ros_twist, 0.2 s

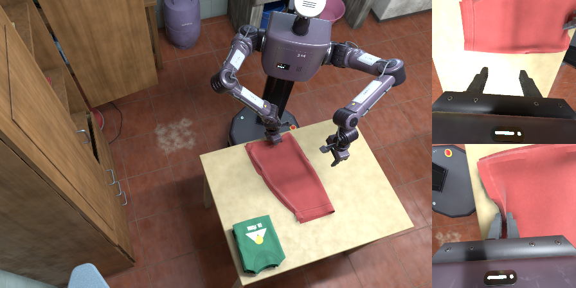R 366 21 797, -3 26 -97, 87 48 10, 9. L 540 244 1063, 0 -1 -100, -87 -49 0, 60. Base. Camera 1326 -159 2505, -46 -7 -89, -21 98 3

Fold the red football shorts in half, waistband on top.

right_twist: {linear: {x: 0.015, y: 0.005, z: 0.000}, angular: {x: 0.00, y: 0.00, z: 0.00}}
right_gripper: {position: 0.005}
left_twist: {linear: {x: 0.000, y: 0.000, z: 0.000}, angular: {x: 0.00, y: 0.00, z: 0.00}}
left_gripper: {position: 0.060}
cmd_vel: {linear: {x: 0.000, y: 0.000}, angular: {z: 0.00}}
